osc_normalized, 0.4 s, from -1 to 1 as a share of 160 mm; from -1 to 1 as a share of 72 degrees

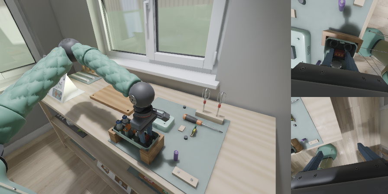R 564 -478 317, 0 0 -100, 0 -100 0, 110. L 547 -37 91, 1 0 -100, -100 -9 -1, 37. Base. Camera 263 -335 553, 60 59 -54, 67 -74 -7

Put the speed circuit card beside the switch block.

[0.000, 0.000, 0.000, 0.000, 0.000, 0.000, -1.00, 0.007, -0.003, 0.172, 0.000, -0.005, 0.014, 0.33, 0.000, 0.000, 0.000]
